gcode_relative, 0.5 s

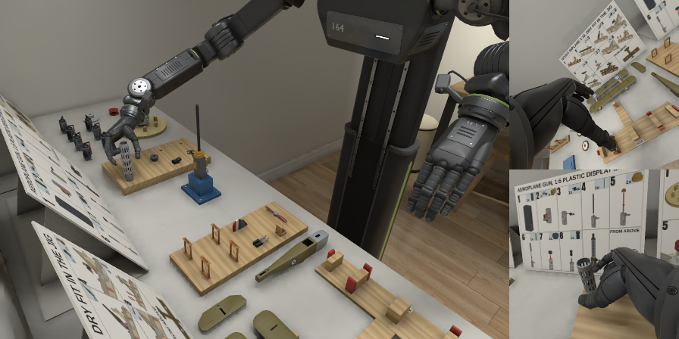R 570 -342 888, 16 73 -67, 98 -22 0, 31, tips 13 9 105, 13 69 105, 6 36 62, -8 33 55, -17 33 50. L 395 327 1076, 0 0 -100, -100 0 0, 81, tips 13 10 103, 18 -89 104, 3 -90 105, -11 -90 102, -24 -88 86. Base. Camera 884 454 1384, -59 -60 -54, -73 68 4

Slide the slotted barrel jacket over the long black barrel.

T1 G91 G1 X0.1 Y0.7 Z-6.1 A0.0 B0.0 C0.0 S23.3
T1 M100 (thumb) -0.1 5.6 -0.2
T1 M100 (index) -0.5 -6.5 0.0
